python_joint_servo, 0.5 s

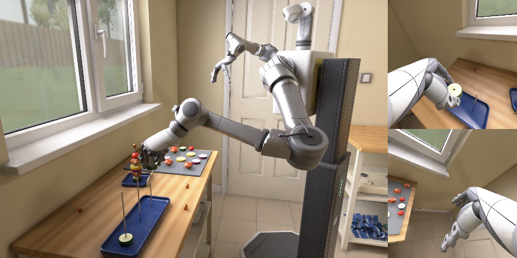R joints 91 50 -58 111 -111 96 -104, 559 -58 430, 0 0 -100, 100 0 0, 104, tips 9 -10 133, 25 112 135, 7 113 135, -11 113 131. L joints -44 40 44 126 35 -68 77, 244 728 211, 42 -8 -90, -17 -99 1, 21, tips 14 -22 134, 17 -71 135, 7 -49 67, -11 -46 60. Torso joints 788. Base. Camera -397 1192 536, 67 -70 -26, -73 -69 -1
right.servo_j([1.584, 0.879, -1.015, 1.936, -1.936, 1.668, -1.809])
right.gripper.move(0.104)
right.move_thumb(0.009, -0.010, 0.133)
right.move_index(0.025, 0.112, 0.135)
right.move_middle(0.007, 0.113, 0.135)
right.move_ring(-0.011, 0.113, 0.131)
left.servo_j([-0.761, 0.706, 0.774, 2.200, 0.603, -1.195, 1.351])
left.gripper.move(0.021)
left.move_thumb(0.014, -0.022, 0.134)
left.move_index(0.017, -0.071, 0.135)
left.move_middle(0.007, -0.049, 0.067)
left.move_ring(-0.011, -0.046, 0.060)
torso.move(0.788)
base.move(0.000, 0.000, 0.000)

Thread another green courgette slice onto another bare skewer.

right.servo_j([1.583, 0.879, -1.015, 1.935, -1.936, 1.668, -1.810])
left.servo_j([-0.792, 0.694, 0.828, 2.138, 0.631, -1.157, 1.312])
left.gripper.move(0.006)
left.move_thumb(0.015, -0.035, 0.132)
left.move_index(0.018, -0.061, 0.133)
